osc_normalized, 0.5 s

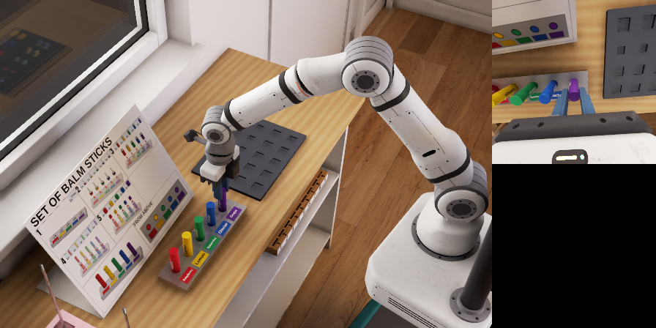R 552 263 888, 0 0 -100, 16 -99 0, 21. Camera -202 1101 2148, 44 -54 -72, -78 -63 0

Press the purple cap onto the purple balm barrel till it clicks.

[0.002, 0.001, 0.027, 0.000, 0.000, 0.000, 0.42]
